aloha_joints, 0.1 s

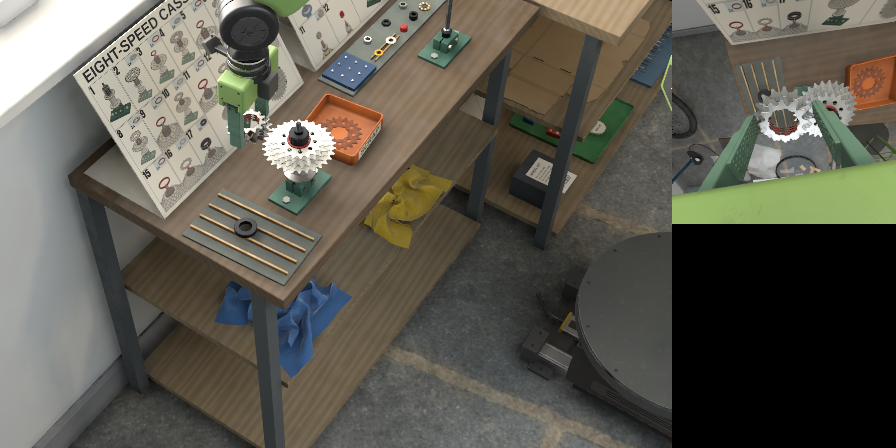R joints -1 44 92 -2 42 35, 937 7 201, 4 -2 -100, -54 -84 0, 70. Torso joints 661. Base. Camera 931 1212 1427, -7 -63 -78, -99 10 1
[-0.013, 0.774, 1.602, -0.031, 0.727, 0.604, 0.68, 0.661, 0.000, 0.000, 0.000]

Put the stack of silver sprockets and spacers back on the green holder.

[0.000, 0.736, 1.688, -0.040, 0.682, 0.582, 0.62, 0.661, 0.000, 0.000, 0.000]
